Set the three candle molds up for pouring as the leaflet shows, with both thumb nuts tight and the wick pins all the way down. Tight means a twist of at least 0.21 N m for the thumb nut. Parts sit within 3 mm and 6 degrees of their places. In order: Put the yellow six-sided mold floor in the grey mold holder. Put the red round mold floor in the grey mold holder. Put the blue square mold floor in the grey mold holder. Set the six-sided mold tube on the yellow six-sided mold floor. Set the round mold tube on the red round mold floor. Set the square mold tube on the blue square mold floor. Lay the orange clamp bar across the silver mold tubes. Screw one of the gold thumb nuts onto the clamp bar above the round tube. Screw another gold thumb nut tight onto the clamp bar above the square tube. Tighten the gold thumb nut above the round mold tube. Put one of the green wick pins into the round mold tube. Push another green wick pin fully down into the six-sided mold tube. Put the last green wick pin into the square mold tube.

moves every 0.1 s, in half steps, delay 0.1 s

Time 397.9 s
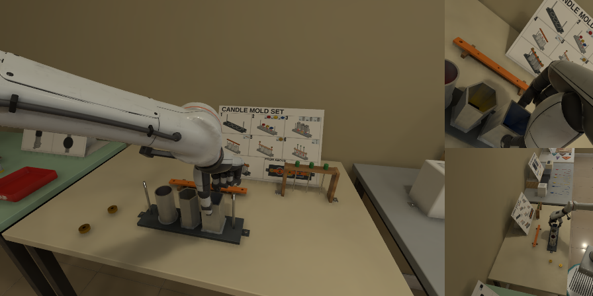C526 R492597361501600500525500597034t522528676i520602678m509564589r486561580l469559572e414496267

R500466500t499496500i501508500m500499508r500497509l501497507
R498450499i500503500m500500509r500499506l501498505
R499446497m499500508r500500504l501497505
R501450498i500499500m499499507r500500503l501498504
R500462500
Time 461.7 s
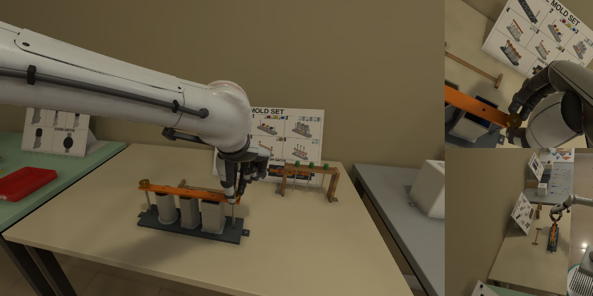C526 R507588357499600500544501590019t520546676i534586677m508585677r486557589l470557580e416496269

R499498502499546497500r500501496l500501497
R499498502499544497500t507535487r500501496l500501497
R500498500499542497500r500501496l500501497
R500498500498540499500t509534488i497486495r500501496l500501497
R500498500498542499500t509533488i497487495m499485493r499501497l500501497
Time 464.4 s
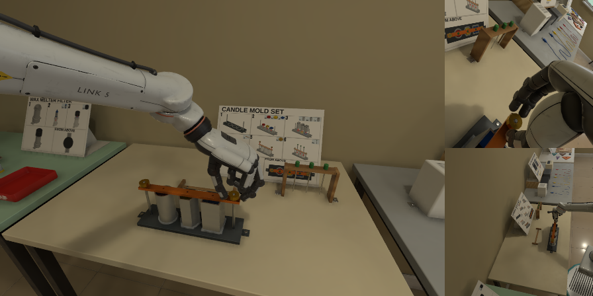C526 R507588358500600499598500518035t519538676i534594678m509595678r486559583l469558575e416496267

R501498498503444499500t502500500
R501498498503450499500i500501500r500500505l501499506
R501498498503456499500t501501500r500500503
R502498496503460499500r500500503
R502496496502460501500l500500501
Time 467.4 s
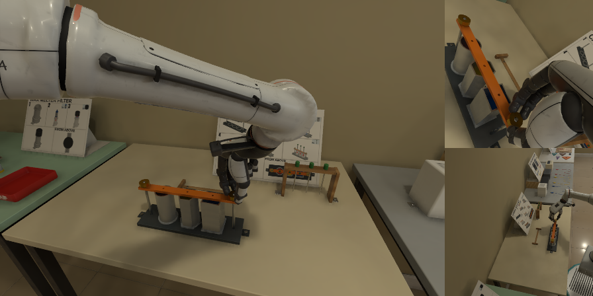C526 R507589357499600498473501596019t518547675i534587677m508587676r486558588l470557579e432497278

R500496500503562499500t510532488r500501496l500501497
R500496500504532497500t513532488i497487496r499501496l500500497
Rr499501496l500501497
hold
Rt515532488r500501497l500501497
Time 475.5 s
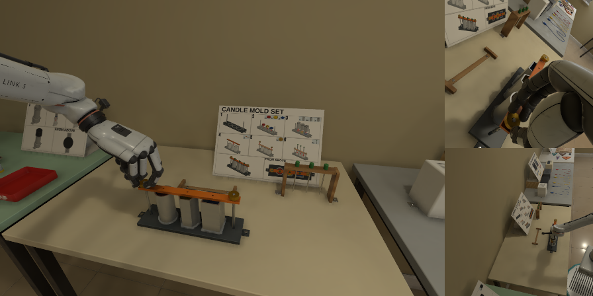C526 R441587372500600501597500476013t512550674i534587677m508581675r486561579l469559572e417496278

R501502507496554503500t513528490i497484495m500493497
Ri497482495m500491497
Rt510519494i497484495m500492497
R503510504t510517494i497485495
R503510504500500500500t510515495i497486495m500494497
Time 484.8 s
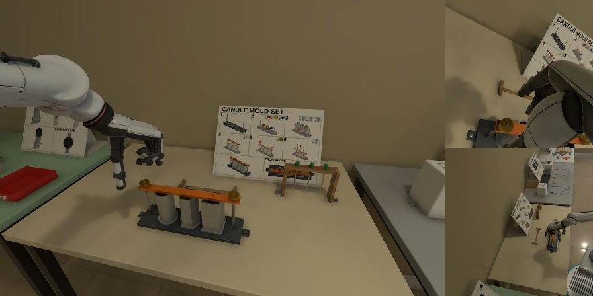C526 R441580373500600500554500584089t522492677i525643678m508561614r486557594l469555585e414500241

Rm501501492
Ri499505498
R501498498
R501488498
R501476498
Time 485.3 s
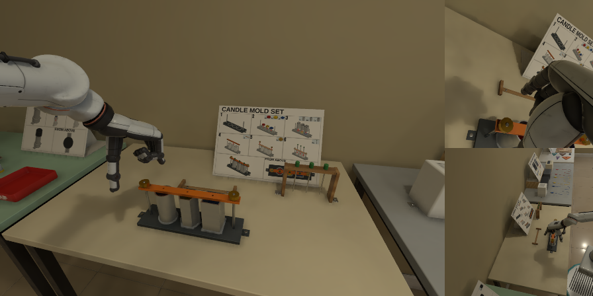C526 R441579373500600500554500584097t522485675i522644678m509562606r486557594l469555585e414500241

R501470498
R502470501
R502478501
hold
hold
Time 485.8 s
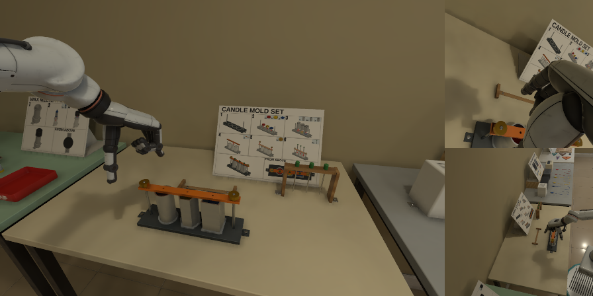C526 R441573373500600500554500584097t522485675i522644678m509562606r486557594l469555585e414501240

hold
B501496500
B502484500
B504468499
B505457499
B505456499
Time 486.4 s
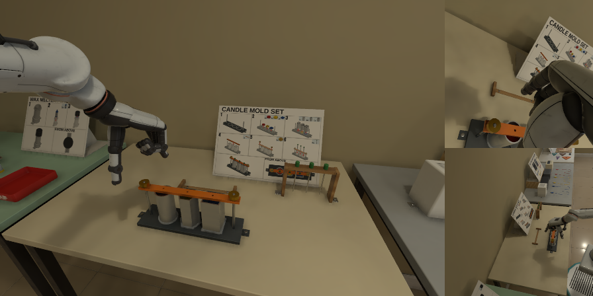C526 R450573369501600500554500584097t522485675i522644678m509562606r486557594l469555585e425501236

B505464500
B503479500
hold
hold
hold
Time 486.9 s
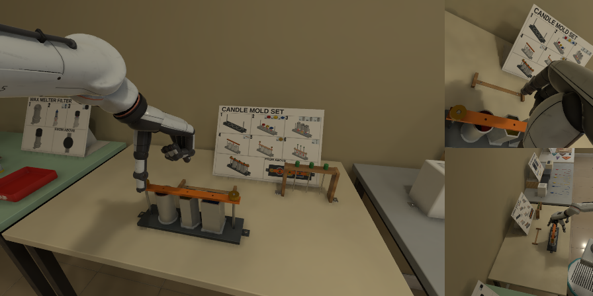C526 R463573364500600500554500584097t522485675i522644678m509562606r486557594l469555585e434501231

hold
hold
hold
hold
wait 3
R513482504500498500500t499509502i499499500
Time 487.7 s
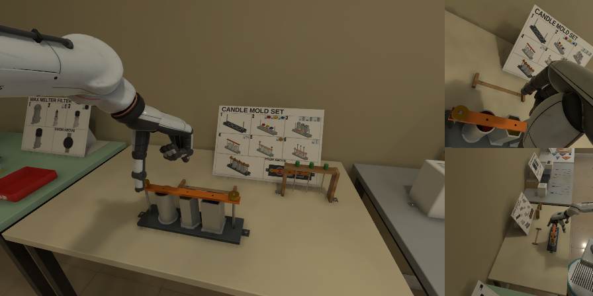C526 R462573364500600500554500584097t522485675i522644678m509562606r486557594l469555585e434501232

R533466510500496500500t499514502i499493500
R557466519502494501500t500517501i500490500
R580472528503492499500t500513500i500491499
R592480531501492498500t500511500i500491500
R598486532501492498500t500512500i500488500
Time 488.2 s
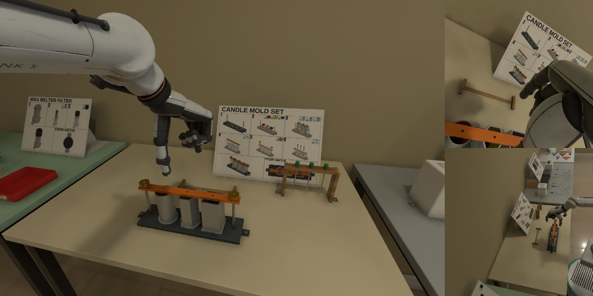C526 R479565370500600500548500588070t521505676i521631678m509562606r486557594l469555585e431498242

R600492533503492499500t500514500i500488500
R600494533504492497500t500511500i500490500
R600498533504492497500t500510500i500489500
R598502532504492497500t500501500i500494500
R598504532504492497500t500507499i500492499m500500498r500500498l501501498
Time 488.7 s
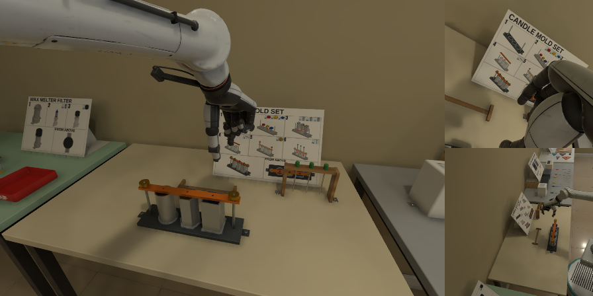C526 R506564379500600501541499591044t521521677i522613678m509562606r486557594l469555585e439496261

R597506534504492497500t500499500i500498500m500500499r499500500l501500500
R598508532504492497500t500503500i500496500
R598510532504492497500t500506500i500493500r500501500l500499500
R595512533504492497500t501520497i502480497m500500496r500501496l500501497
R595516533503492499500t500502500i500498500m500500501r501500500l500501500
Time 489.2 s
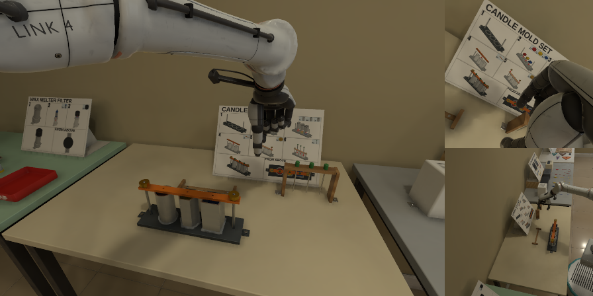C526 R533566389501600502533498595030t521531676i522601677m509562604r486558592l470555584e456499279

R595520533503492499500t500495501i499506501r500499501l500500501
R592524531504492497500
R588532530504492497500
R580538528505492498500
R557542519504494497500l501500500
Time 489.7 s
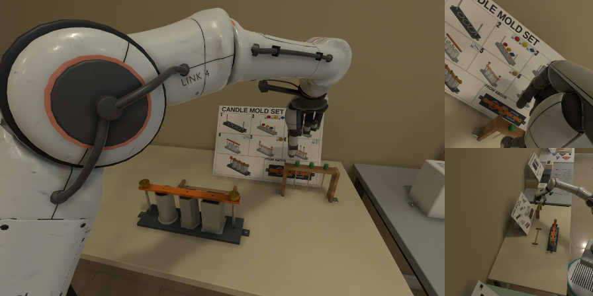C526 R559575397501600503524497597037t521526677i521607678m509562606r486557593l469555585e477512294

R532538511504496497500
R513524506
hold
hold
hold
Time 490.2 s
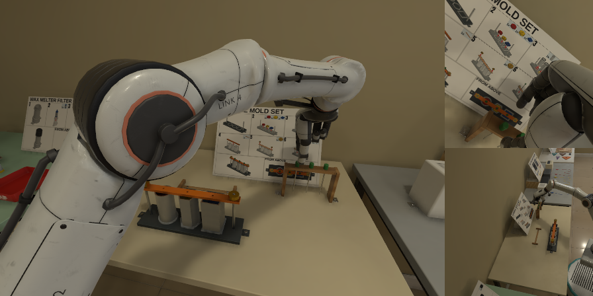C526 R564580399502600505522495597038t522526677i521607678m509562606r486557593l470555585e481515296

hold
hold
R496498498
hold
R496498498
hold
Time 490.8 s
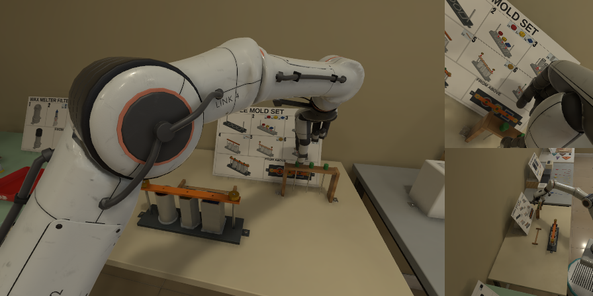C526 R563580399502600505522495597038t522526677i521607678m509562606r486557593l470555585e480514296

hold
hold
R499516497t500507500i500493500
R499532497t500512500i500488500
R498536499t500513500i500487500
R498528499t500512500i501486500
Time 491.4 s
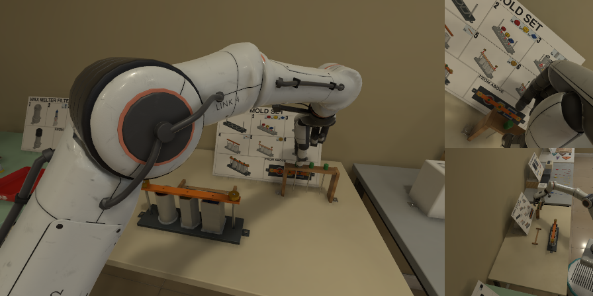C526 R563586399502600505522495597022t522536677i521597679m509562606r486557593l470555585e481515296

R498516499500500500500t500511500i501486500
R499506497t499511500i501486500
Rt500511500i501493500
Rt500503499i501494498m500500499
R498498499t501512496i502485495m500500496r500501497l500501497
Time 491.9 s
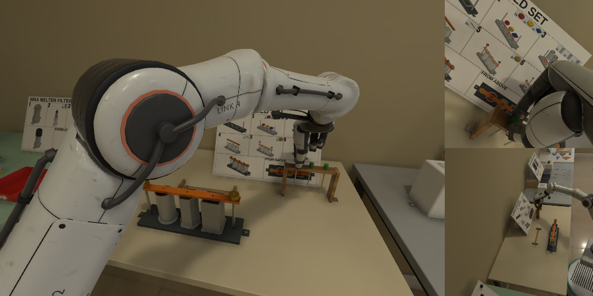C526 R563588399501600505522495597001t521550677i523582679m509562606r486557593l470555585e481515296

Rt502518493i504478492m500499495r500500496l501500496
Rt502522492i504477491m500500495r500500496l501501496
Rt502524491i504476490m500500495r500500496l501501496
Rt502523492i503477491m500500496r500500496
Rt503522492m500500496r500501496l501501497
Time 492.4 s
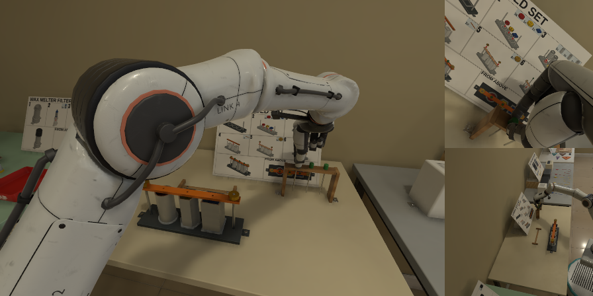C526 R563589399501600505522495597000t521550676i523579678m509562598r486557587l470557579e481515296

R499494497i504478491m500500496r500501496l500501497
R499474497t503521493m500500496r500501496l500501497
R499448497t503520493i504479492m500500496r500501496l500501497
R498424499i503480492m500500496l500501497
R498412499t502519493m500501496r499502498
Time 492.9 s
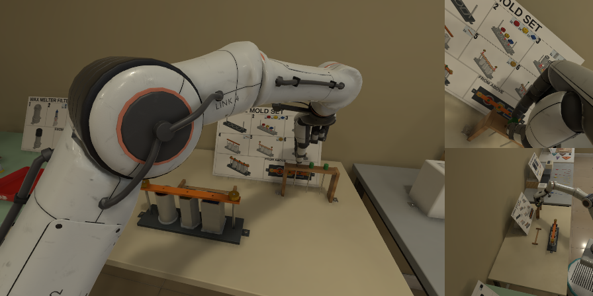C526 R563579399502600505522495597000t521550676i523579678m509562592r486558581l469559574e480514296

R498410499
R497412496
R491424496t503521493i504480492m500501499r500502499
R478438494t503523492i504478491
R449450486
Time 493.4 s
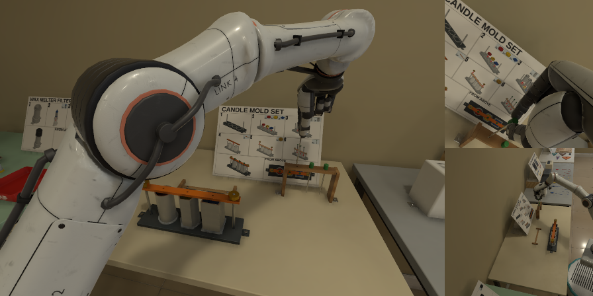C526 R561557399502600505523495597000t521550676i524578678m509564589r486561580l469559573e480514296

R423460476
R407468472
R400476471
R397482470
R395486469
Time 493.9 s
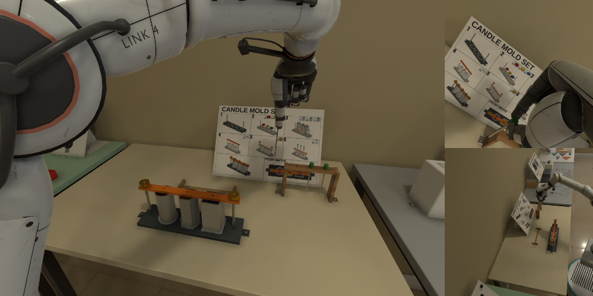C526 R536549392502600505523494597000t521550676i523578678m510564589r486561580l469559573e460501282

R397490470
R400492469
R395494469
R397496470
R397498470
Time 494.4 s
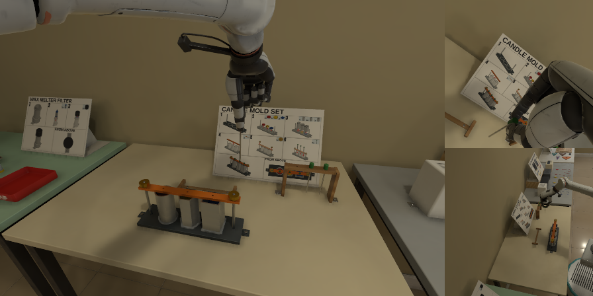C526 R508548384503600505523494597000t521550676i523578678m510564589r486561580l469559573e442496265

R397500470
R399504470
R399506470
R400510469
R397514470
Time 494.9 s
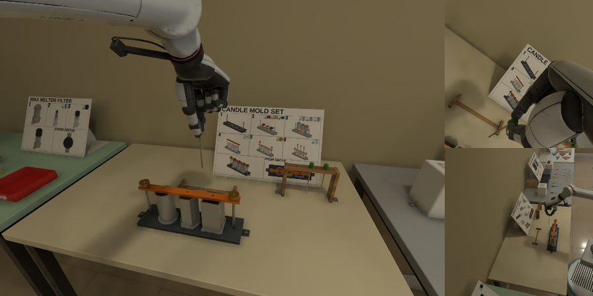C526 R479550376503600505523494597000t521550676i523578678m510564589r486561580l469559573e431497246

R402520472
R412526475
R434534481
R458536486
R481522493
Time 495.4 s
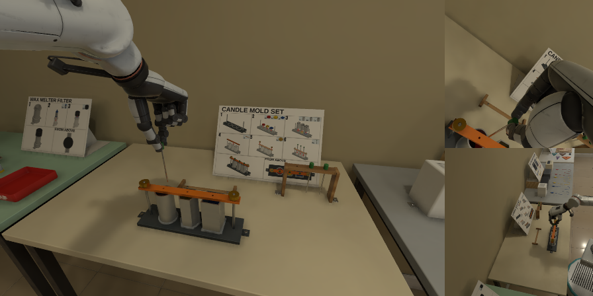C526 R458558370503600505523494597000t521550676i523578678m510564589r486561580l469559573e432500232

R495506497
hold
R502500501499500502500
hold
R497502501
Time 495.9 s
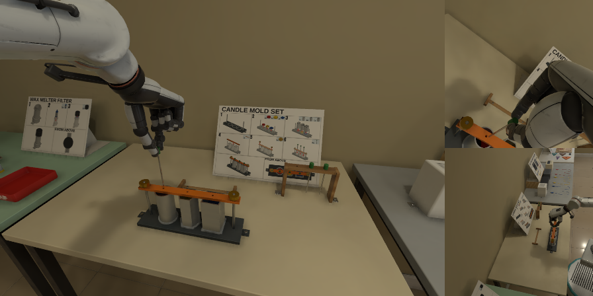C526 R457559370502600505522495597000t521550676i523578678m510564589r486561580l469559573e432500232

R495504502
R495504502
R497504501
R500504500
hold
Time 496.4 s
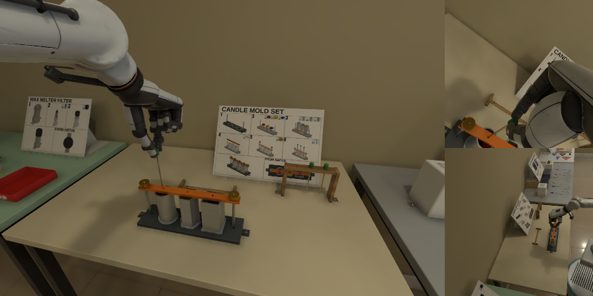C526 R456560370502600505522495597000t521550676i523578678m510564589r486561580l469559573e433500233

R501504498
R501506498
R500508500
R500506500
R501504498
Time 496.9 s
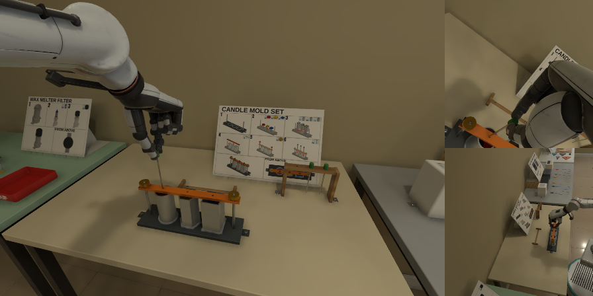C526 R456562371502600505522495597000t521550676i523578678m510564589r486561580l469559573e433500233

R503500499
hold
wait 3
R503500499
hold
R503500499
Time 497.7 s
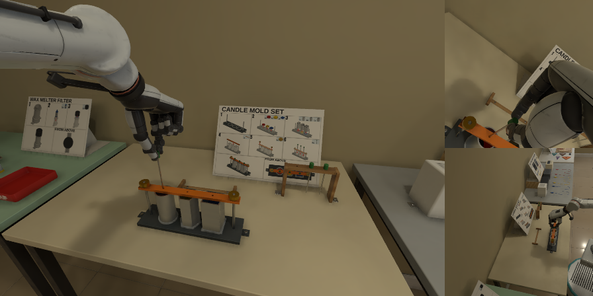C526 R456562371502600505522495597000t521550676i523578678m510564589r486561580l469559573e433500233

hold
hold
R501520498
R501544498
R501560498
R501562498
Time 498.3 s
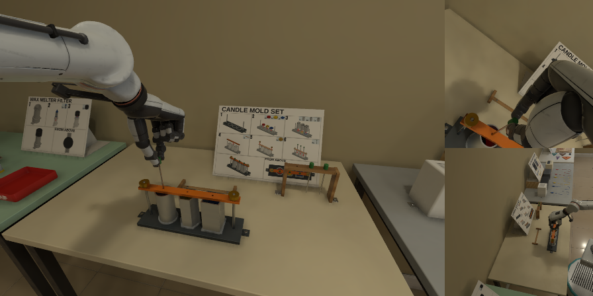C526 R456570370502600504522495597000t521550676i523578678m510564589r486561580l469559573e433500233

R501562498
R500558500
R500546500
R501532498
R502526496
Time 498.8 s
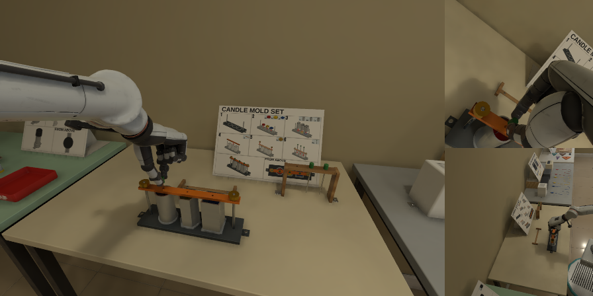C526 R456585370501600504522495597000t521550676i523578678m510564589r486561580l469559573e433499235

R501522498
R501514498
hold
hold
R502500501t503518495i503483494
Rt501506498i501494498
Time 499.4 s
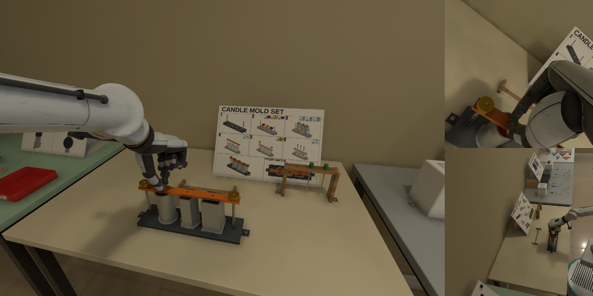C526 R456588370502600505522495597000t521550676i523578678m510564589r486561580l469559573e433499236

Rt500499500i500501500
R501500498t500499500i500501500
Rt500499500i500502500
Rt500498500i500502500
Rt500494500i499507500m500499502r500499502l500499502
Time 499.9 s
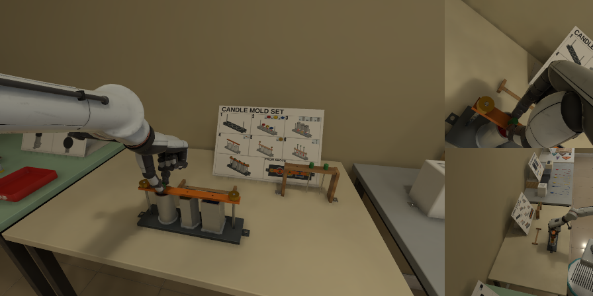C526 R456588370502600505522495597004t521547676i523581678m510564589r486561580l469559573e433499236

Rt500493500i498510500m500500503r500498506l500498505
Rt500496500i498508500m500498510r500498504
Rt500500501i499504500m499499506r500498509l501498507
R500496500t500499500i500503500m499499509l501499506
R500478500t500494500i500507500m499500508r500499507l501499506
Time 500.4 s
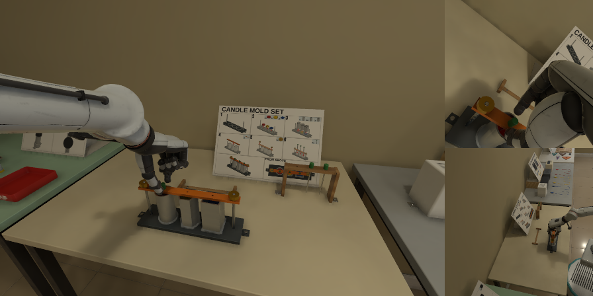C526 R456588370502600505522495597014t521542677i521591678m509562597r486558588l469556580e433499236

R504460500t500488500i500512500l501500503
R525452503t500486500i499513500r500500502
R547454509m500500501
R570462516i500505500m500500501
R589468519t500498500
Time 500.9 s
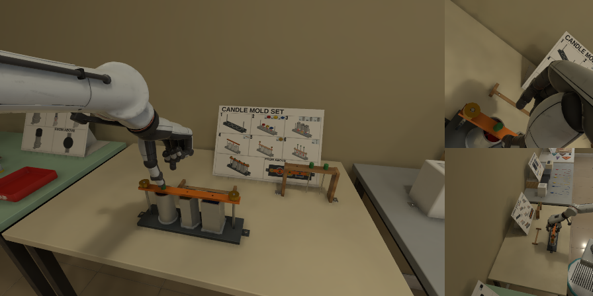C526 R463577372501600505522495597036t521527677i521606678m509562605r486557593l470556584e431499239

R597476521
R599480522501500498500
R599486522
R600488522
R600490522
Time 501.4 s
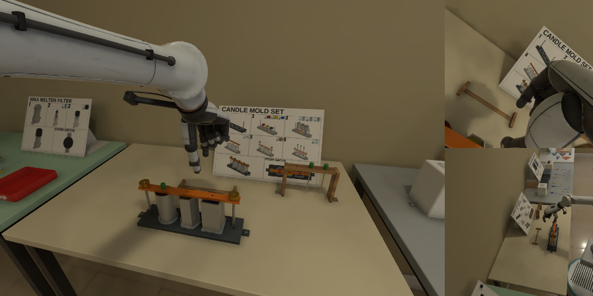C526 R490572378501600504522495597038t521526677i522608678m509562605r486558593l470556584e435496256

R601492521
R599494520
R597494521
R597496521
R600498522
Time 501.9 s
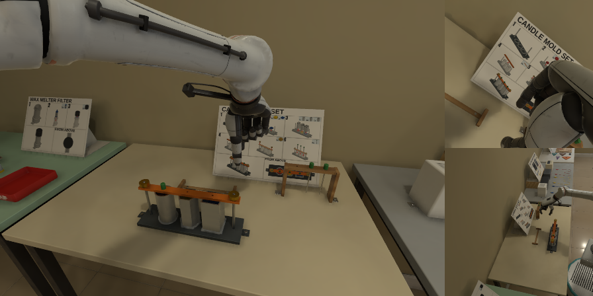C526 R518570384501600504522496597038t521526677i522608678m509562605r486558593l470556584e449497272

R597500521
R599502522
R597504521
R599506522
R597510521
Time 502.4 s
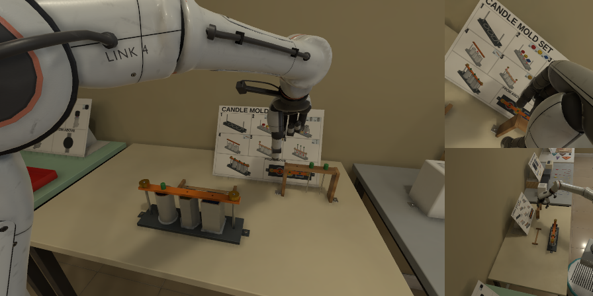C526 R546571390501600504522496597038t521526677i522608678m509562605r486558593l470556584e468505287

R595512520
R593518519
R586524520
R565532514
R538532510
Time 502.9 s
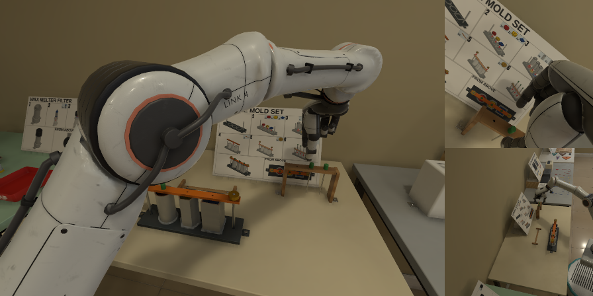C526 R571577396501600504522496597038t521526677i522608678m509562605r486558593l470556584e487520298

R516516503
hold
hold
hold
hold
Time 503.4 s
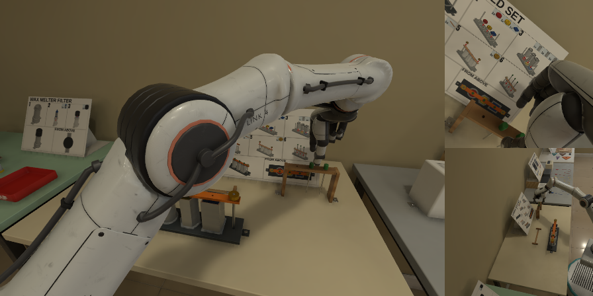C526 R575580396501600505522495597038t521526677i522608678m509562605r486558593l470556584e488521298

hold
R496498500
R494498499
hold
hold
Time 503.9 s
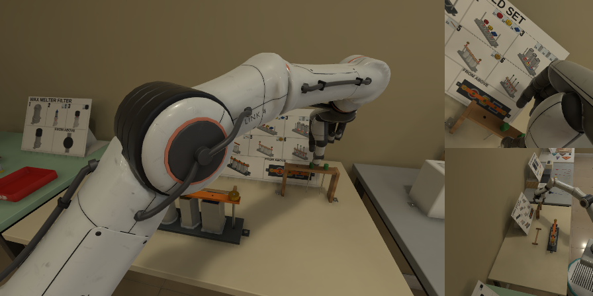C526 R574580397502600505522495597038t521526677i522608678m509562605r486558593l470556584e488521298

hold
R498514499t500504500i499496500
R498532499t500509500i499491500
R499536497t500513500i500487500
R499526497t500511500i500486500
R498516499t500510500i501486500
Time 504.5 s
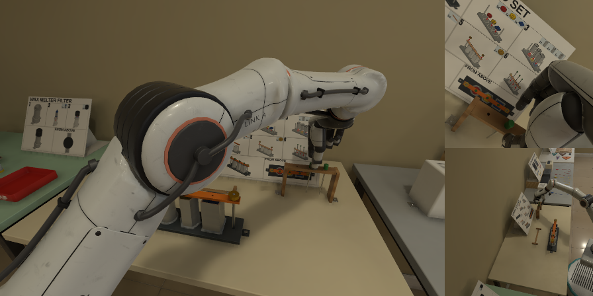C526 R574587397501600504522495597022t521536677i521598679m509562605r486558593l470556584e488521298

R498508499t500510500i501486500
Rt500510500i501492499
Rt500510500i501493499
Rt501502499i501493498m500500499
Rt502512495i503482494m500500496r500500497l500500498
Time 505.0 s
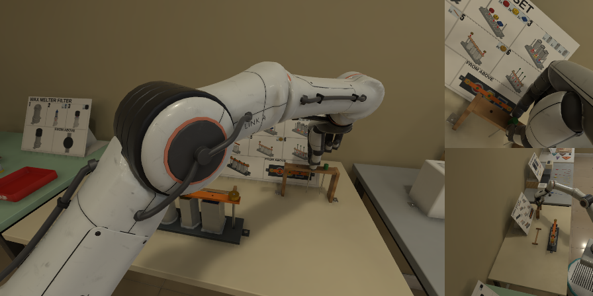C526 R574588397502600505522495597001t521550677i523582678m509562606r486558593l470556584e488521298

Rt503524490i505471488m500499495r500500496l500500496
Rt503533486i506468485m500500495r500500496l501501496
Rt503534486i506468485m500500495r500500496l501501496
Ri506468485m500500496r500500496l501501497
R499494497i506467485m500500496r500501496l500501497
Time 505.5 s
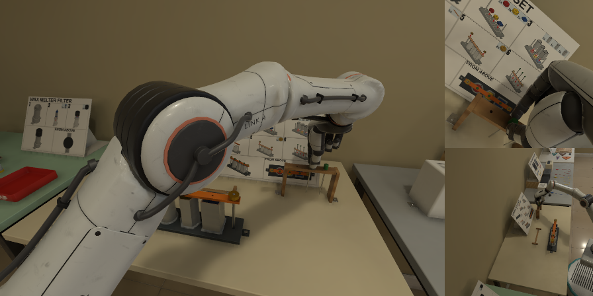C526 R574588397502600505522495597000t521550675i523578677m509562598r486557588l470557579e488521298

R499476497t504531487i506468485m500500496r499501496l500501497
R498452499t504529488i506469486m500500496r499501496l500501497
R499428497t503527490i504472487m500500496r499501496l500501497
R498416499t503525491i505473489m500500496r500501497l500501497
R498410499t503525491i504474489m500501496r500502497
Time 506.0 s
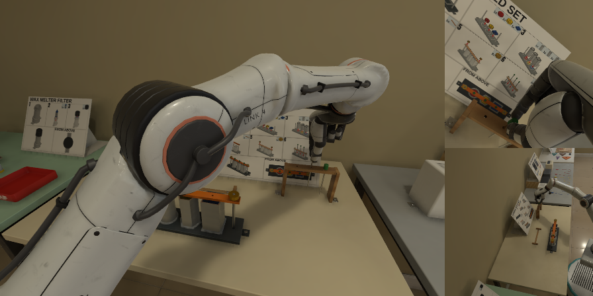C526 R574577397502600505522495597000t521550676i525578678m509562592r486559582l469559574e488521298

R496414498t503524491i502475489
R493426496499500502500t503523492i504477490m500501499r500502499
R484438492t503522493i504478491
R461448485t503521493i504479491
R433456478t503522492r499501499
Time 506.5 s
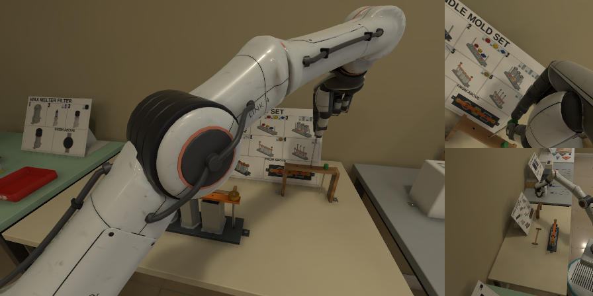C526 R572557396501600505523495597000t521549676i523578678m509564589r486561580l469559573e488520298

R411464472i504480492
R406474469t503523492i504478491
R402480468t503525491i504476490
R403484466t503526491
R400488467
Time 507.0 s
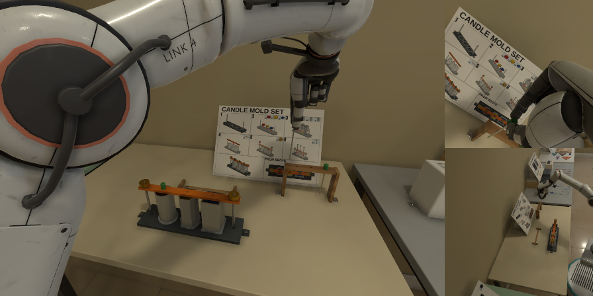C526 R547549388502600505523494597000t521549676i526578678m509564589r485561579l469559573e464502283

R402490468t504525491
R400494467
R400496467t508523492
R402498468
R402500468
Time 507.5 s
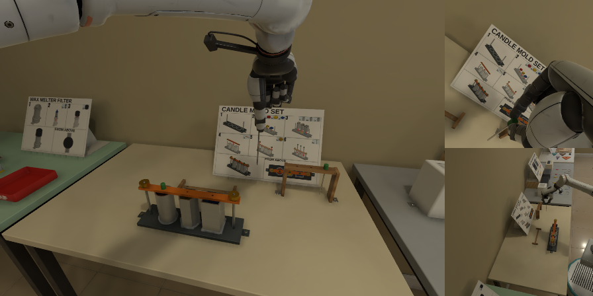C526 R520548380502600505523494597000t519550675i527578678m509564589r485561579l469559573e444496266

R403502466t508522492i501478490
R403506466
R404510469
R404514469
R410520469t509524491i500476489
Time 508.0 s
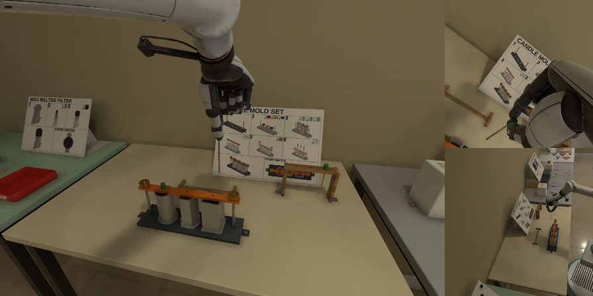C526 R493550371502600505523494597000t520550675i528577678m509564589r485561579l469559573e430497248

R418526471
R439534479
R461534488t509526491i501475489
R483522494
R496506498i497474488
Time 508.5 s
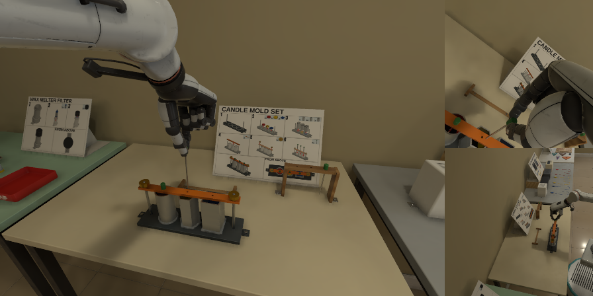C526 R476558365502600505522495597000t523551675i537575678m509564589r485561579l469559573e426500236

Rt509523491i489474486
Rt513519493i491474487
Rt513516495i499483493m500501499l500501499
Rt507516495i501488496
R503500499t499518494i501489496
